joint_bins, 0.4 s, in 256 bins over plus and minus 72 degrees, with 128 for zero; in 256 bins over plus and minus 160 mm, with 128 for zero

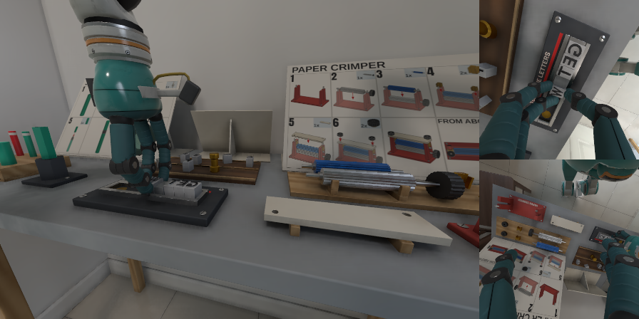R joints 7 138 68 108 -36 102 154, 321 -187 1123, 0 0 -100, 0 100 0, 126, tips 0 -75 146, 12 74 147, -12 74 147. L joints 129 62 -94 126 95 -72 89, 417 90 838, 8 -3 -100, -100 4 -8, 11, tips 0 15 145, 12 -17 147, -12 -8 145. Torso joints 355. Base. Camera 184 -12 926, 96 -12 -26, -13 -99 0

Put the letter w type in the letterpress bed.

128 128 128 128 128 128 128 255 128 128 128 128 128 128 128 128 128 129 128 129 128 129 127 128 26 128 135 130 128 119 131 128 126 128 128 128 128 128
